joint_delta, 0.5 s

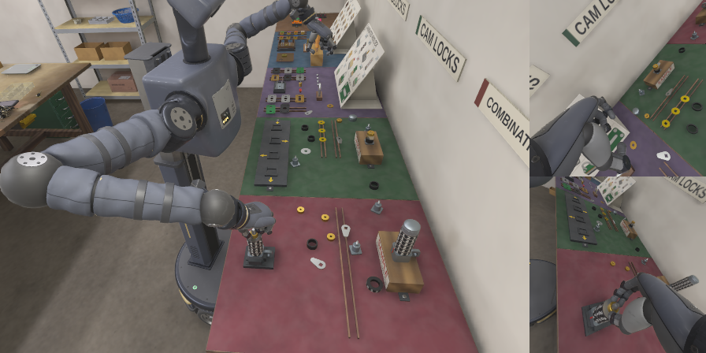R joints 38 110 -54 131 127 -44 -52, 315 -327 119, -6 4 -100, 50 87 0, 14, tips 15 32 124, 24 62 126, 6 61 125, -10 43 56, -22 42 51. L joints 98 114 -69 118 101 -79 0, 330 499 273, 0 0 -100, -99 10 0, 29, tips 16 -16 107, 16 -78 108, 6 -43 74, -10 -41 66, -21 -39 60. Torso joints 686. Camera 525 -790 753, -26 70 -66, 95 30 -5

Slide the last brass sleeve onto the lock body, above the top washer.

R507506511501509487505505t500497500i500503500m500503500r500500500l500500500 L500500500500500500500499t500500500i500500500m500500500l500500500
